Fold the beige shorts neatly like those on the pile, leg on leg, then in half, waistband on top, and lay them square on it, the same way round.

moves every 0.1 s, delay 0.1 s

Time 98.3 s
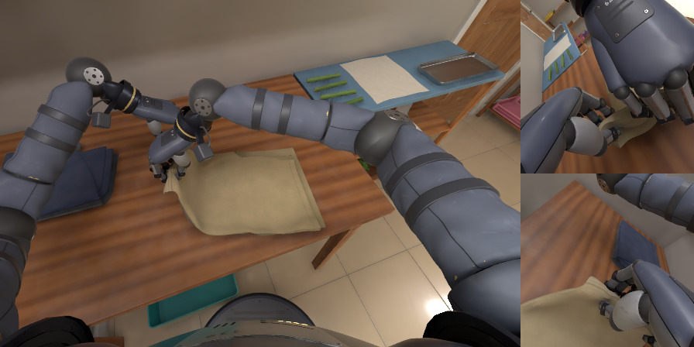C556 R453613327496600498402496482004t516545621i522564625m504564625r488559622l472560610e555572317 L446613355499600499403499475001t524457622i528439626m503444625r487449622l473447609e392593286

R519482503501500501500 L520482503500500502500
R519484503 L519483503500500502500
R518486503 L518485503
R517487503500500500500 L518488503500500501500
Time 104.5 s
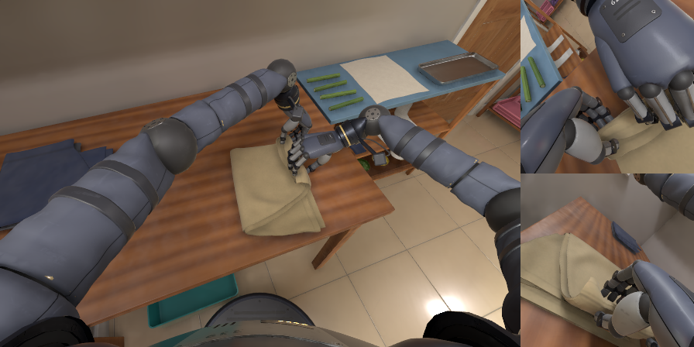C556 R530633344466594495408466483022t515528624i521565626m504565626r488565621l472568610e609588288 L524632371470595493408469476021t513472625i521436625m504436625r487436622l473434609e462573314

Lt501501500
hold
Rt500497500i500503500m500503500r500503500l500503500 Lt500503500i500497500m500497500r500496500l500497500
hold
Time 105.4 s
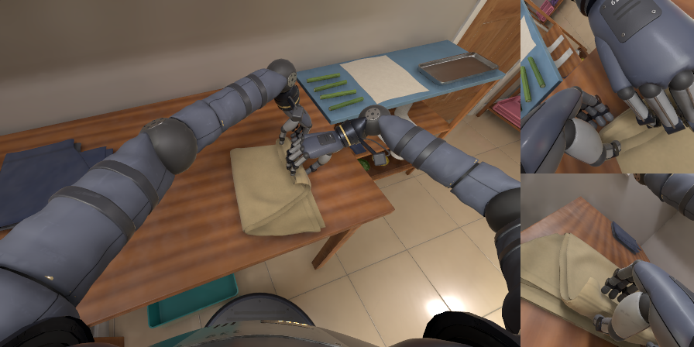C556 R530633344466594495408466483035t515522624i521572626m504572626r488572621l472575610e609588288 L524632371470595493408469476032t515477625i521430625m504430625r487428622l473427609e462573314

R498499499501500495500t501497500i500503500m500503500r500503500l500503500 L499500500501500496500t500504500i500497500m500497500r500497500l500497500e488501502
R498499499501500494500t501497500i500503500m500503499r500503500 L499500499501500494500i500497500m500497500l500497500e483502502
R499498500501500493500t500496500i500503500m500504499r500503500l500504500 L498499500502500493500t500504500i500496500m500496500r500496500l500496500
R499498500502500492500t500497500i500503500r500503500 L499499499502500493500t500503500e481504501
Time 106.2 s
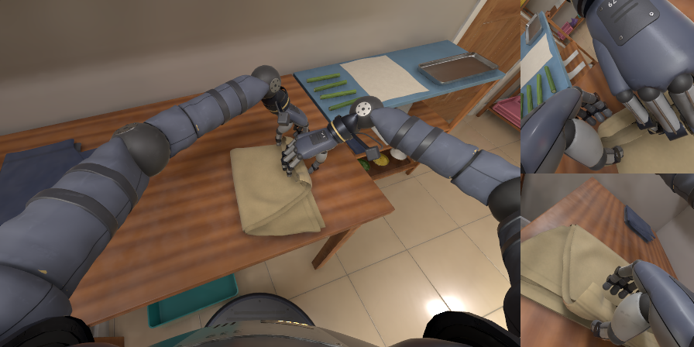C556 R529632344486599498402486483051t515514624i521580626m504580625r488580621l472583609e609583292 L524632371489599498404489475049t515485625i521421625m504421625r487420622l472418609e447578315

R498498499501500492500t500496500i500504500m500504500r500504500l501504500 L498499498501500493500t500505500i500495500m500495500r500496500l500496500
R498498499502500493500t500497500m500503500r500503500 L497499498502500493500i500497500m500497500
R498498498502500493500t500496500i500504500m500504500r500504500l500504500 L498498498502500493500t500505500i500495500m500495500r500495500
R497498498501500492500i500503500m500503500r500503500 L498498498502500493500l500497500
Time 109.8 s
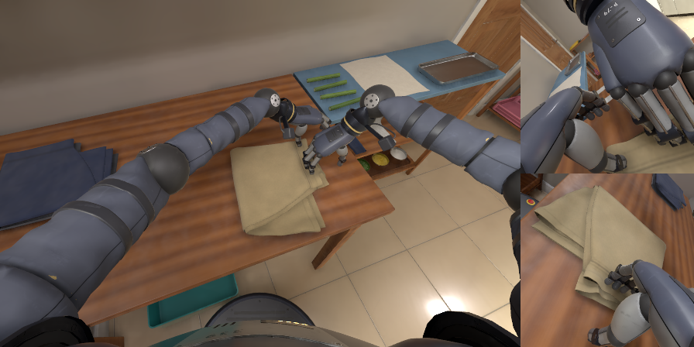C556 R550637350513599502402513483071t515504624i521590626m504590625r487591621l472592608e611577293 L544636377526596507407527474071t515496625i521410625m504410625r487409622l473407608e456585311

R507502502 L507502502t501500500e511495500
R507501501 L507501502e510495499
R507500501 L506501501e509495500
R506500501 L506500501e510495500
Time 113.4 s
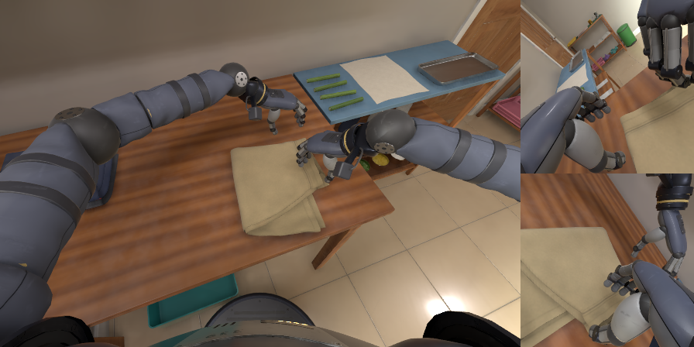C556 R534619333503600501433502574061t515509625i521585626m504585625r488586621l473587609e622573281 L519620375520598506405521475062t515491625i521414626m504414626r487414622l472413609e428570316

R484499489501516502500t500505500i500498500m500498500e490507510 L480500496t500495500i500501500m500502500
R484499489501516501500t500499500i500501500m500500501r500498500l500499500 L480500495500500501500t500499500m500501500r500502500l500501500
R484500489501516501500t500504500i500499500m500499500r500499500 L480499495t500495500i500503500m500502500
R485500489501515501500t500500499i500500499r500499500l500499500 L481499495499501501500t500501500i500502500r500502500l500501500
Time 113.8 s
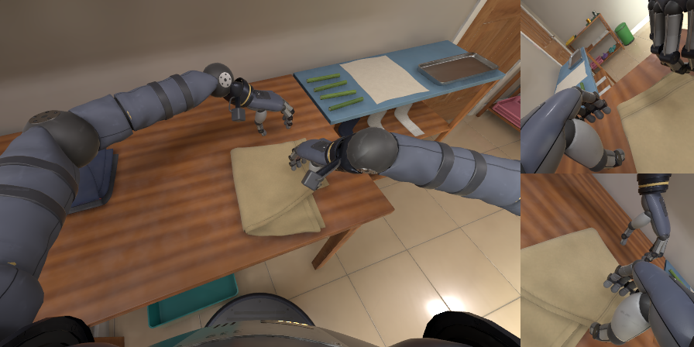C556 R528619329502600502450499587058t515511625i521584626m504584626r488584621l473586609e619576285 L511620373519598506405520475058t515489625i521415626m504416626r487415622l472414609e422569314

R485499490501515501500t500505500i500497500m500498500r500499500 L482500495t500496500
R485499491501516502500t500499500i500500499m500499500l500499500 L484500495t500499500l500501500
R485500492501516502500i500499500m500499500r500499500 L484500495500500501500t500501500i500501500m500501500
R485500492502515501500t500498500i500499500m500499500r500498500l500499500 L485500494t500500499r500501500l500501500
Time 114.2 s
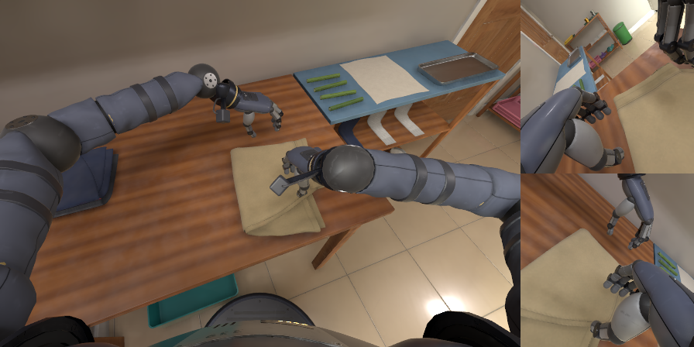C556 R520619325499600504476496597055t515513624i521583625m504583625r488583621l473585609e607585293 L503620370518598505405519476054t515486625i521417626m504417626r487417622l472415609e413569311

R486500492502515500500 L486500494500501501500t500501500m500501500
R486500493501515500500t500501500l500499500 L487500494r500502500l500501500e489496496
R485501494501515499500i500499500m500499500 L488500494i500501500m500501500l500501500
R484502494501515499500r500499500l500499500e463508516 L487501494t500499500r500502500l500502500
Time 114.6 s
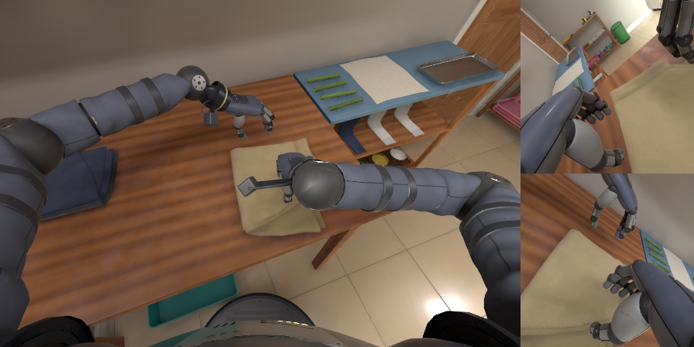C556 R515619322500600506496494600054t515513624i521582625m504582625r488582621l473584609e597590297 L497620368517598505404518477054t515487624i521418626m504418626r487418622l472416609e409569310

R481502493501515500500t500505500i500497500m500498500e464490524 L486502494499501500500t500494500i500503500m500502500l500501500
R481501493501515500500t500501500i500499500m500499500e463457536 L486502494t500499500i500500499m500501500l500501500
R482502495501515499500e461438539 L487502494500501500500t500494499i500503499m500503499
R484503496501515499500m500499500r500499500l499499500e457443529 L487503494t500501500i500501500m500502500r500501500l500501500
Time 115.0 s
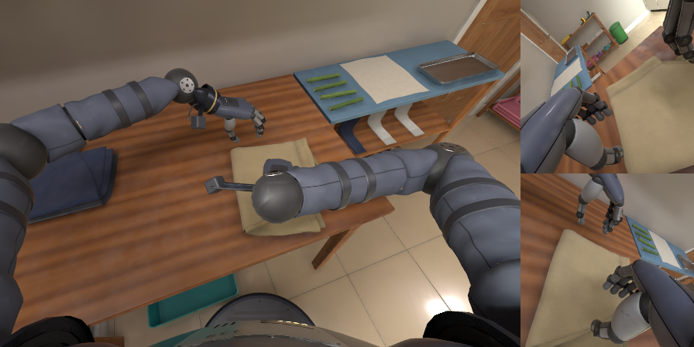C556 R507619319502600508519492598050t515515624i521580625m504580625r488581621l473583609e581584309 L491621366517598504404518477050t515484624i521420625m504420626r487419622l472418609e403569307

R484503495501516499500e456457519 L487503494
R484503495501516499500t500501500i500499500r500499500l500499500e456469511 L489503494500501500500t500501500r500502500l500502500
R485503495501515500500t500501500e461476506 L490503494i500501500m500501500l500501500
R485504496501515500500r500499500l500499500e464480503 L491504495r500502500l500502500
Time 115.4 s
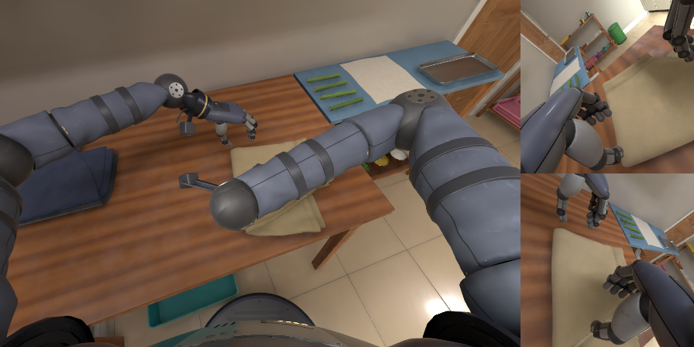C556 R499621317506599510544489589050t515515624i521579625m504579625r488580621l473582609e558561319 L486622363517598504404518479047t515484624i521421625m504422626r487421622l472419609e398570303

R486504496501515499500i500499500m500499500e465486500 L492504497t500495500i500503500m500502500l500501500
R487504496502515499500t500501500r500499500l500499500e468491498 L494503497500501500500t500501500i500501500m500501500r500502500l500501500
R489504497502515500500t500506500i500497500m500498500r500499500e473493497 L496504498t500496500i500503500m500502500l500501500
R491505498501515500500t500501500i500499500m500499500r500499500l500499500e475493496 L497504499t500501500i500501500m500501500
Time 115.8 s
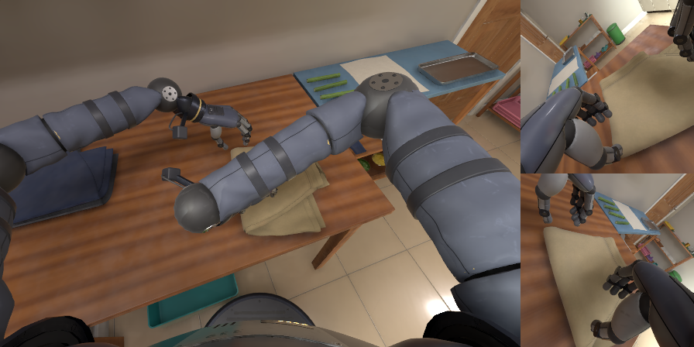C556 R494623316509599511561486578048t515515624i521579625m504579625r488579621l472581609e547557319 L483624362517598504404518479044t515482624i521423625m504423626r487423622l472420609e396570302

R493505498501515500500t500505500i500497500m500498500r500499500e479496496 L499504499
R495505499501514500500t500498500i500501500m500499500e483500496 L500505499i500499500
R497505499501512499500m500500499e488501497 L500505500
R499506500500510499500i500501500m500501500e492500498 L500506500
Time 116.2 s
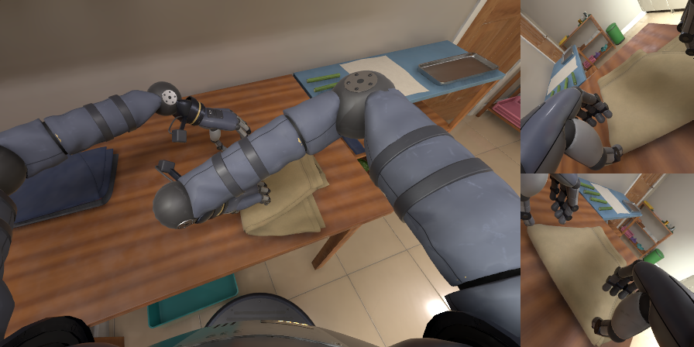C556 R491626316512599510577485562044t515518624i521577625m504577625r488578622l472580609e537555317 L482626361517598504404518479043t515482624i521424625m504424625r487423622l472421609e396571301

R500506500500508500500 L500506500
R500506500500507500500 L500506500
R500507500500506500500 L500505500
R500507500501505500500 L500505500
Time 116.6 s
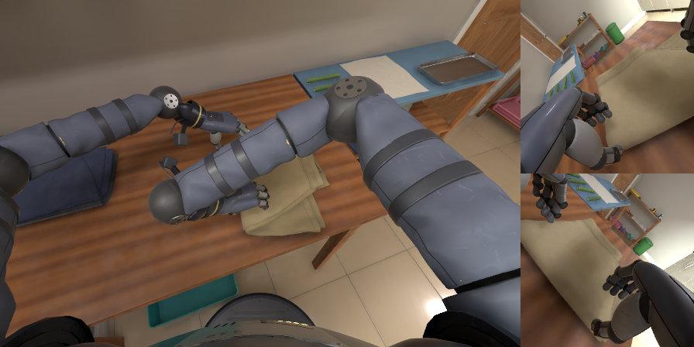C556 R491628316514599509584484552046t515516624i521578625m504578625r488578622l472580609e534557316 L482628361517598504404518479044t515482624i521424625m504424625r487423622l472421609e396572301

L500504500
R500501500500501500500
hold
hold
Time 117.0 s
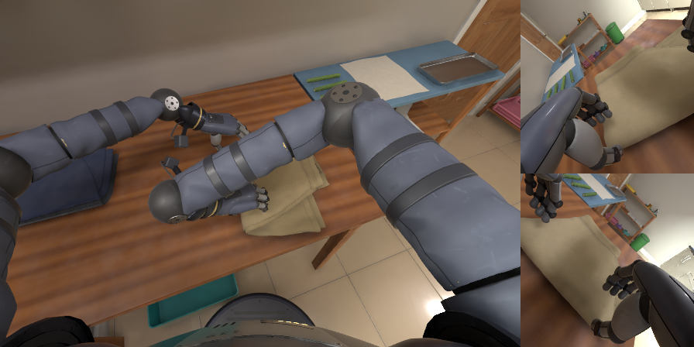C556 R491630316514599509586484549046t515516624i521578625m504578625r488578622l472580609e534559316 L482630361517598504404518479044t515482624i521424625m504424625r487423622l472421609e397573301

R500502500 L501502499
R500504500 L501504499
R500506499 L501506499
R501507499 L501507500
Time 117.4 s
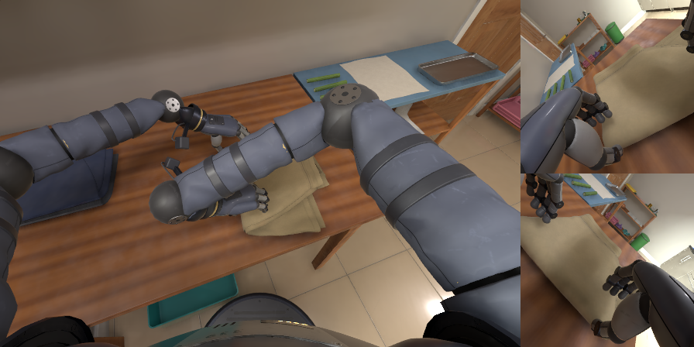C556 R491631315514599509586484549046t515516624i521578625m504578625r488578622l472580609e534560316 L482631361517598504404518479044t515482624i521424625m504424625r487423622l472421609e397574301

R501508500 L501508500
R500509500 L501508499
R500509500e501509499 L501509499
R500508500500499499500e502510499 L501509499
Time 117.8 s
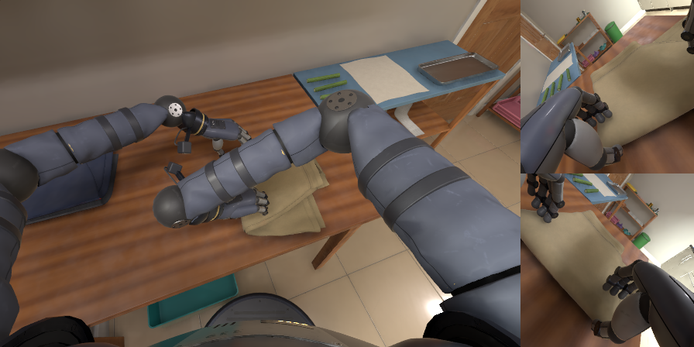C556 R491635315514599509586484549046t515516624i521578625m504578625r488578622l472580609e533562315 L483635361517598504404518479044t515482624i521424625m504424625r487423622l472421609e397576301

R501508500e502510499 L501508500
R500508499 L501507500500501501500
R500507499 L501507499
R500505500 L501506499
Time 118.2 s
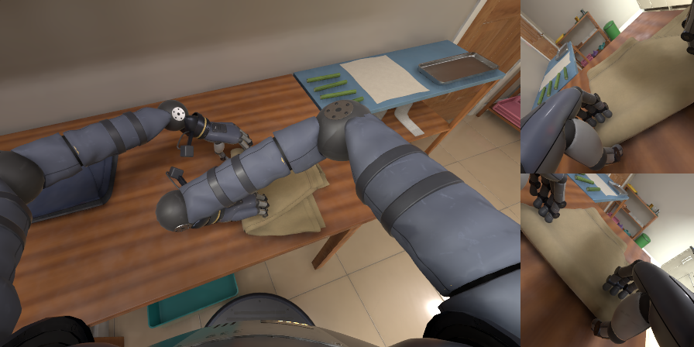C556 R491638315515599509585483550046t515516624i521578625m504578625r488578622l472580609e533566315 L483638361517599504403517480044t515482624i521424625m504424625r487423622l472421609e399578301

hold
hold
R500500499 Lm500499500
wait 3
L500501500
R501501500
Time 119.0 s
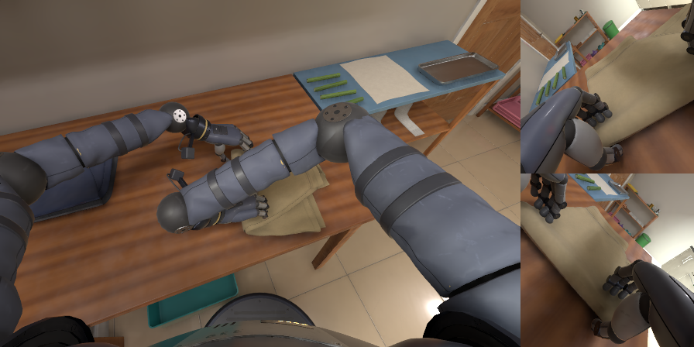C556 R491639315515599509585483550046t515516624i521578625m504578625r488578622l472580609e533567315 L483639361517599504403517480044t515482624i521424625m504423625r487423622l472421609e399578301

L500502500
hold
R500501500 L501501499
L501501499
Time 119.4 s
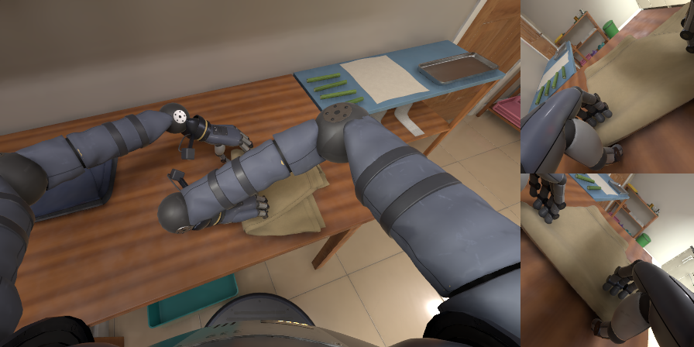C556 R492639315515599509585483550046t515516624i521578625m504578625r488578622l472580609e533567315 L483640361517599504403517480044t515482624i521423625m504423625r487423622l472421609e399579301

L500502500m500500499
hold
R500501500 L501501500
L501502500m500501500
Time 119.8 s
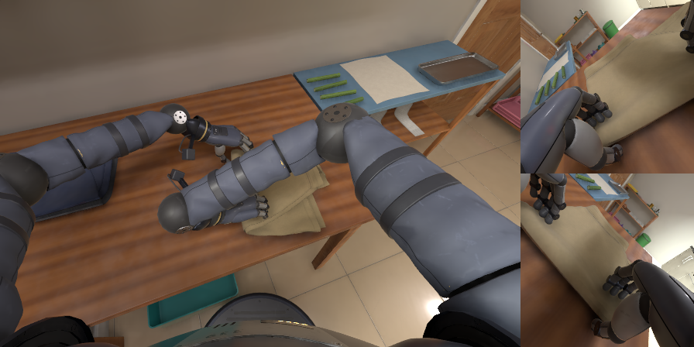C556 R492640315515599509585483550046t515516624i521578625m504578625r488578622l472580609e533567315 L483640361517599504403517480044t515482624i521423625m504423625r487423622l472421609e399579301

Rm500499500 Lm500501501
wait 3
R501501501 L500503500i500501500
hold
R500501500
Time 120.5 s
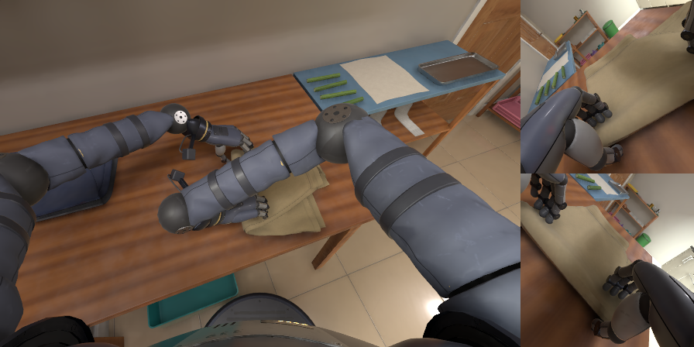C556 R492640316515599509585483550046t515516624i521577625m504577625r488578622l472580609e533567315 L484640361516599504403517480044t515483624i521424625m504424625r487423622l472421609e400579301

hold
R500502500 Lt499500501m500499500
R501502501t500503500i500499500m500499500r500494500l500494500 Lt500498500i500501500m500501500r500506500l500506500
Rt500508499i500496500m500498500 L501503500500500499500t500493499i500504499m500502499
R502501502500500499500t501516497i500492499m500496499l500495500 L502503500500500498500t501485497i500508499m500505499l500506500
R502501502500500498500t502525494i500487498m500492498r500497500l500497500 L503503500500500498500t502477495i500512498m500506499r500503500
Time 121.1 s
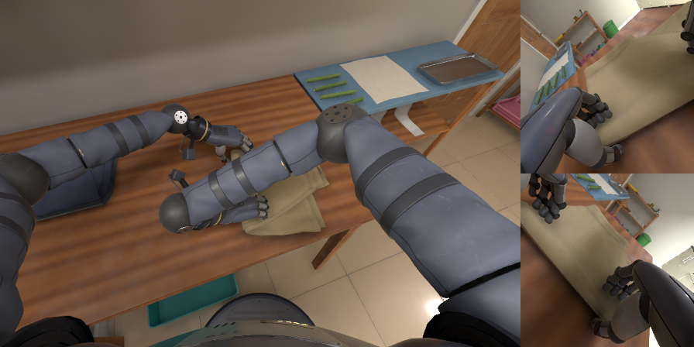C556 R492640316515599509585483550040t515521624i521576625m504576625r488573622l472575609e534567315 L484640361517598504404518480039t515479624i521426625m504425625r487428622l472426609e400579301

R502501501501500498500t503530490i500483496m500490498r500496500l500496500 L502502500500500498500t502478494i500513498m500507499l500502500
Rt502519494i500487497r500495500l500495500 L501502500500500498500t502479493i500514497m500508499r500504500l500504500
R501501501501500499500t500507498i500491498m500494499r500494500l500494500 L501502500500500498500t501488496m500507499r500505500l500505500
R502501501501500498500t499498502i499495500m500497501r500494500l500494500 L501502501t500498501i500507499r500505500l500505500
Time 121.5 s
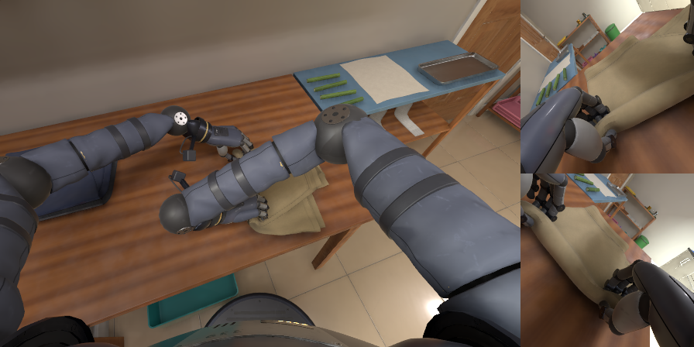C556 R493640316517598510585480550007t517544619i521565623m504567623r488569622l472570609e533567315 L485641361520598504404521480009t517458619i521435624m504432624r487432622l472430609e400581300

R502501501501500498500t499497502r500496500l500497500 L501503501501500498500t499501501m500504500r500504500l501505500
R502502501501500498500t499492503i500500501m500500501r499500500l500501500 L501503500t499503502i500504500r500504500
R502502501501500498500t498488504i500502501m500501501r500502500 L501503501500499498500t499502501r500504500l500503500
R502502501501500498500t498488503i500504501m500502501r500503500l500503500 L501503501500500497500t499503501i500501500l500502500
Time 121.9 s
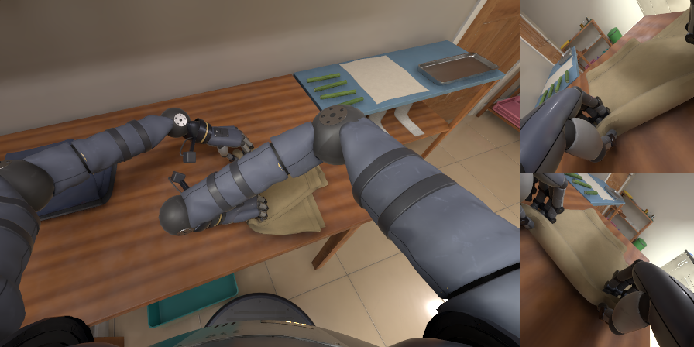C556 R493640317520597511584477549010t517539621i521563624m504565624r488564622l472567609e532567314 L486641361523597505405524480010t517461621i521437624m504435624r487437622l473436609e400582300

R502501502502500497500t499493502i500502501m500500501r500501500l501500500 L501503501501500497500t500499500i500503500m500502500l500502500
R502501502502500497500t499496501r500499500l500499500 L501504501501500497500
R502502501502501497500t500502500i500499500r500494500l500494500 L501503500500500497500t500492498i499505499m500503500
R502503502502501496500t501512497i500494498m500498499 L502503500500500497500t501486495i499508497m500505499r500502499l500501500
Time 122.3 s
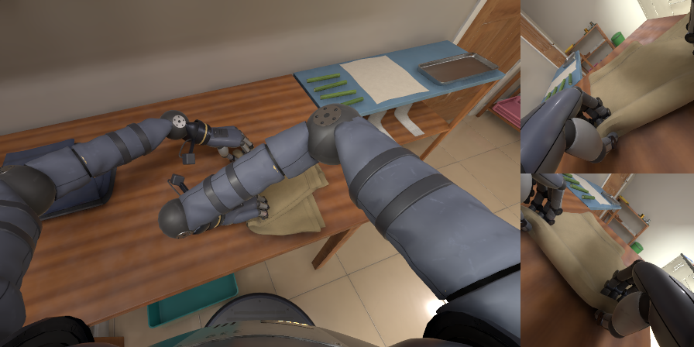C556 R494640317524596514583472548020t515530624i521565625m504565625r487566622l473568609e529566314 L487641362528596506406529481011t516464622i521439625m504437624r487439622l473438609e400585299

R503502502502500496500t502523492i500488496m500495498 L502504501501500496500t502479492i499512496m500507498
R502501502502500496500t503530487i500484495m500492497 L501503501501500495500l500502500
R501501501502500496500t503527487i499485495m500493497r500499500l500499500 Lt503475488i500516494m501508497
Ri499484494m500493497r500498500l500499500 L501503500500500499500t503475488i500517494m501509497r500502500l500502500
